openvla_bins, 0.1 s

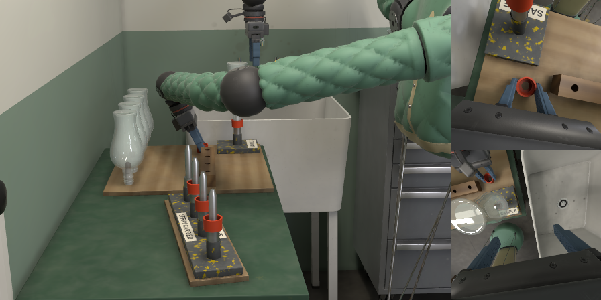R 91 -287 2012, 1 96 27, -5 -27 96, 110. L -74 -14 1955, 44 86 25, 3 27 -96, 36. Base. Camera 553, -1 -96 -27

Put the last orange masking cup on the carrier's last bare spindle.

128 128 128 128 128 128 255 128 121 116 128 128 128 76 128 128 128
